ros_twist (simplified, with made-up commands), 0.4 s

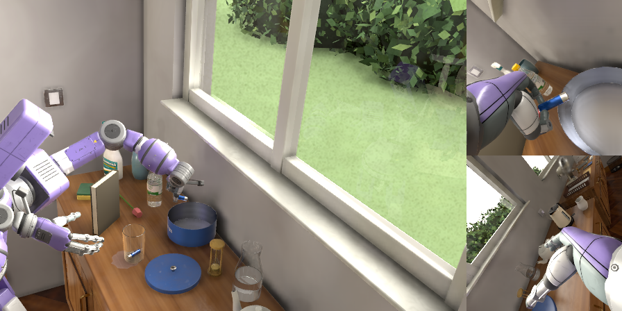R 452 -23 431, 30 91 -28, 91 -37 -21, 96, tips 15 -12 123, 21 106 124, 4 106 125, -13 107 122. L 392 581 181, -18 0 -98, 55 -83 -10, 5, tips 17 -33 106, 18 -60 108, 7 -45 63, -10 -43 56. Camera 1173 -883 1222, -31 84 -45, 92 38 8

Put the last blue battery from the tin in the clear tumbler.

right_twist: {linear: {x: 0.000, y: 0.000, z: 0.000}, angular: {x: 0.00, y: 0.00, z: 0.00}}
right_gripper: {position: 0.096}
right_thumb: {thumb_x: 0.000, thumb_y: 0.000, thumb_z: 0.000}
right_index: {index_x: 0.000, index_y: 0.000, index_z: 0.000}
right_middle: {middle_x: 0.000, middle_y: 0.000, middle_z: 0.000}
right_ring: {ring_x: 0.000, ring_y: 0.000, ring_z: 0.000}
left_twist: {linear: {x: -0.065, y: -0.200, z: 0.015}, angular: {x: -0.36, y: 0.45, z: -0.11}}
left_gripper: {position: 0.000}
left_thumb: {thumb_x: 0.000, thumb_y: 0.000, thumb_z: 0.000}
left_index: {index_x: 0.000, index_y: 0.000, index_z: 0.000}
left_middle: {middle_x: 0.000, middle_y: 0.000, middle_z: 0.000}
left_ring: {ring_x: 0.000, ring_y: 0.000, ring_z: 0.000}
